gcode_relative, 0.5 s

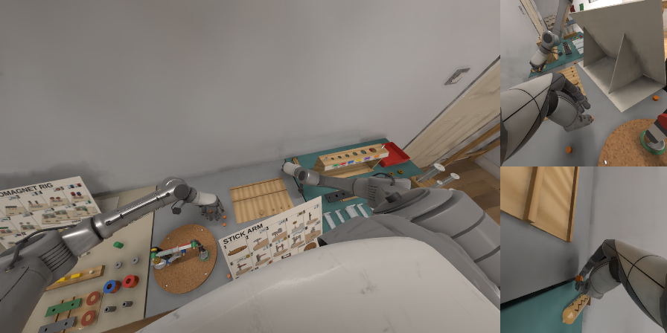R 591 -516 27, 43 -56 -71, 80 60 0, 2, tips 16 37 134, 17 63 135, 7 47 71, -11 45 63. L 445 3 121, -31 5 -95, 14 99 0, 11, tips 16 -37 134, 25 -64 135, 7 -64 135, -11 -65 131. Base. Head -24 52. Camera 124 -33 856, 56 -25 -79, -41 -91 0

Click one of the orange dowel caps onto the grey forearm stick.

T1 G91 G1 X3.2 Y11.6 Z3.2 A3.6 B2.2 C-1.3 S0.0
T1 M100 (middle) 0.1 1.2 -1.7
T1 M100 (ring) 0.0 0.6 -1.2
T2 G91 G1 X0.0 Y0.0 Z0.0 A0.0 B0.0 C0.0 S11.2
